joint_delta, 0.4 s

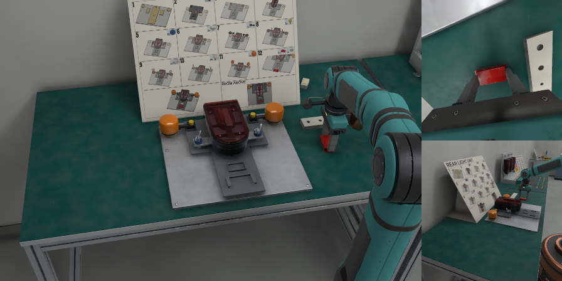R joints 15 -7 122 0 65 83, 533 -128 20, 0 0 -100, 99 -14 0, 59. Base. Camera -447 483 1035, 71 -17 -68, -23 -97 1

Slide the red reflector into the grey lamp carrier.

R491482483500533481490 B500500500
